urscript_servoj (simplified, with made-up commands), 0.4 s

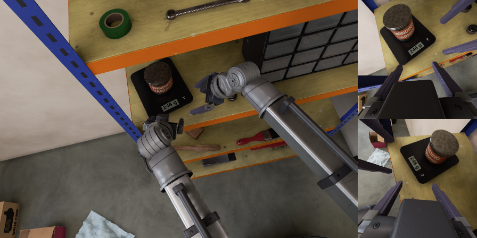R joints -29 159 159 23 -61 -54, 743 301 497, 26 53 -81, 95 -27 13, 80. L joints 25 68 74 18 -58 -44, 682 401 497, 59 -1 -81, -19 -97 -13, 80. Torso joints 724. Camera 341 282 1242, 41 10 -91, -9 -99 -15
right: servoj([-0.5009, 0.159, 0.159, 0.3933, -1.0639, -0.9373])
right: rq_move(1)
left: servoj([0.4416, 0.068, 0.074, 0.3101, -1.0112, -0.7686])
left: rq_move(1)
set_torso([0.724])

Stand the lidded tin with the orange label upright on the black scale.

right: servoj([-0.5185, 0.146, 0.146, 0.3585, -1.0368, -0.8297])
left: servoj([0.4628, 0.060, 0.066, 0.3336, -1.0221, -0.7827])
